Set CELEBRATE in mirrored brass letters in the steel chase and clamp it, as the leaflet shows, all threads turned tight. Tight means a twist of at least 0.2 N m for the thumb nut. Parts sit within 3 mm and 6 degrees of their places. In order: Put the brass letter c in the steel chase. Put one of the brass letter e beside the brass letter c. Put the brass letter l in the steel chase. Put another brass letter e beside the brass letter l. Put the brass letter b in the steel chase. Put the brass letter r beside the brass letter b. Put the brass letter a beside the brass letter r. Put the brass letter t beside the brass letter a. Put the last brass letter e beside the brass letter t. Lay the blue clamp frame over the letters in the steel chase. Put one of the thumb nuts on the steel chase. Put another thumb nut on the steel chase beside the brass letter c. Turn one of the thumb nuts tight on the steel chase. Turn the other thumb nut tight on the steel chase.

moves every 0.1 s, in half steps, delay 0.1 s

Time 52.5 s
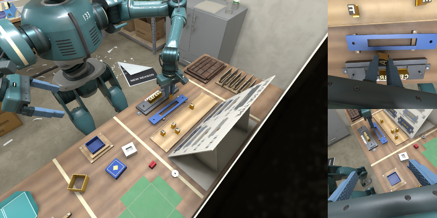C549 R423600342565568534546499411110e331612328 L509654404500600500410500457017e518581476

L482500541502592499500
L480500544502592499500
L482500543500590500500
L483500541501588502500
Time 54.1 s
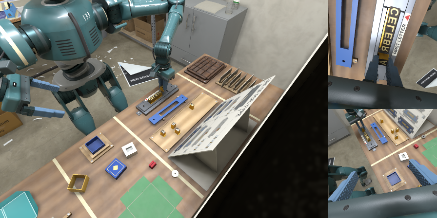C549 R423600343565568534546499411110e331612328 L501659420501600501427500569017e518583489

L497524499500500500500
L499516498
L499508496
hold
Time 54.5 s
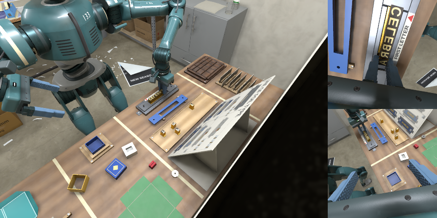C549 R423600343565568534546499411110e331612328 L501664419500600502427499569017e518585487

L498500501500500500510
L500500500500500500509
L500500500
hold
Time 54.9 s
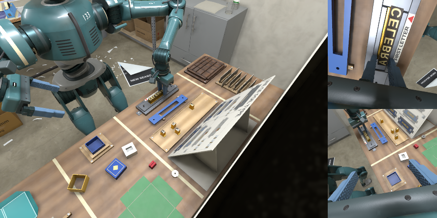C549 R423600342565568534546499411110e331612328 L501664419501600502427499569027e518585487

hold
hold
L499478498
L501458491497500503500
L500460461487500511500
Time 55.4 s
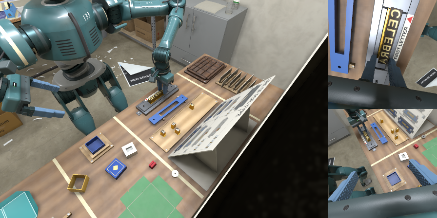C549 R423600342565568534546499411110e331612328 L501661418500600501427499569026e518584487

L501474429476498522500
L501486403468498529500
L503494390463498531500
L503496385462496534500
